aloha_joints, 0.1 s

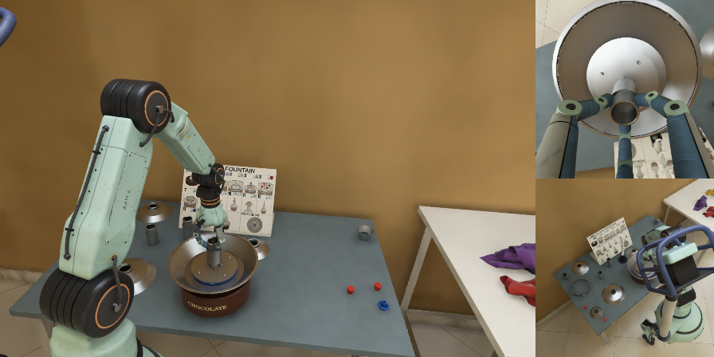R joints 16 20 116 1 37 -60, 396 -129 217, -2 -2 -100, 74 67 -3, 34, tips 0 -26 146, 22 11 146, -21 13 146. Torso joints 269. Base. Camera -441 -356 913, 88 6 -47, 9 -100 4
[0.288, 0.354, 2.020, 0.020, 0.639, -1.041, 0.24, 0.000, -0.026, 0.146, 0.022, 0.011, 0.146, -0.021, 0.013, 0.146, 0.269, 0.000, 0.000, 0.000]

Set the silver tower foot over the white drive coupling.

[0.288, 0.353, 2.018, 0.021, 0.643, -1.003, 0.13, 0.000, 0.001, 0.132, -0.008, -0.007, 0.125, 0.008, -0.007, 0.126, 0.269, 0.000, 0.000, 0.000]
